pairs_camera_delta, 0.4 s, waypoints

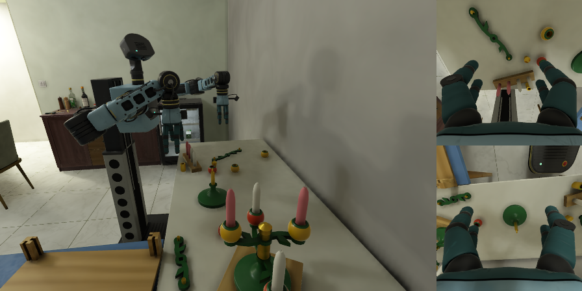R -160 -7 786, 2 94 35, -4 -35 94, 112, tips 19 -66 131, 19 66 131, -19 66 131, -19 -66 131. L 24 -147 1190, 2 94 35, 5 35 -93, 98, tips 19 57 131, 19 -58 132, -19 -58 132, -19 58 132. Base. Camera 532, -2 -94 -35

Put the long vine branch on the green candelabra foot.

R: position x=+0 y=+0 z=+0 rotation rx=-0.1 ry=+0.0 rz=-0.1 | L: position x=+14 y=+64 z=+55 rotation rx=-0.4 ry=-18.6 rz=-6.9 grip=-31 thumb thumb_x=+0 thumb_y=-16 thumb_z=+0 index index_x=+0 index_y=+16 index_z=+0 middle middle_x=+0 middle_y=+16 middle_z=+0 ring ring_x=+0 ring_y=-16 ring_z=+0
